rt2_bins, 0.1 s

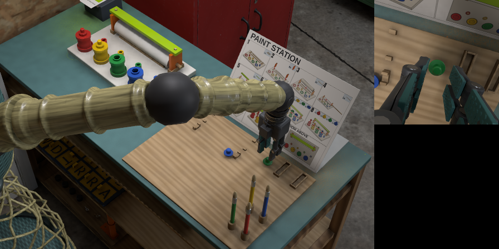R 775 -576 81, 0 0 -100, 7 -100 0, 32. Base. Camera -153 -1259 1407, 44 51 -73, 76 -65 0

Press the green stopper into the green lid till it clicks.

0 128 128 128 128 128 128 182 128 128 128
